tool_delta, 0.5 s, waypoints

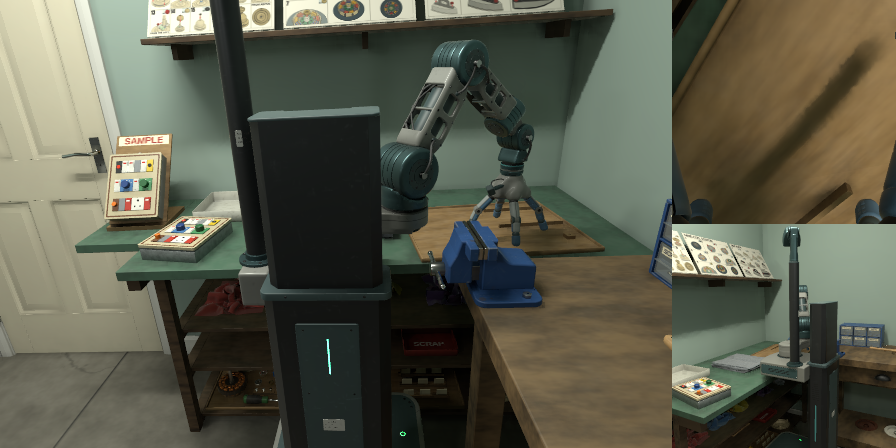R 459 487 1121, 0 100 0, 10 0 99, 160, tips 0 -103 152, 103 0 152, 0 103 152, -103 0 152. Base. Camera 539, -2 37 93, 100 6 0

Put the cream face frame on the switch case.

R490514533500499499500t500500500i500500500m500500500r500500501
